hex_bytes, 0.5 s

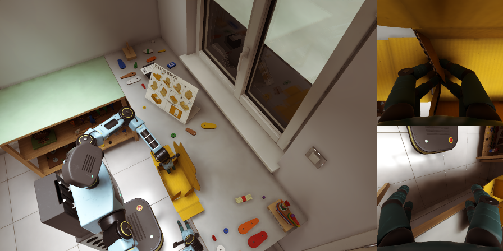R -20 1446 247, -21 88 42, -31 -47 83, 112, tips 18 -66 131, 19 66 131, -19 61 133, -19 -66 131. L -120 1429 638, 16 98 8, 44 0 -90, 0, tips 20 5 130, 19 -10 128, -19 -8 128, -19 7 128. Base. Camera 2197, 0 83 56, 100 0 0

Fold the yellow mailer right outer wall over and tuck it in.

71B97B6A68F780A53E0008008008008008008008008327F58008008008007FB800800800800FFF800800800800800800800800800800800800801801803
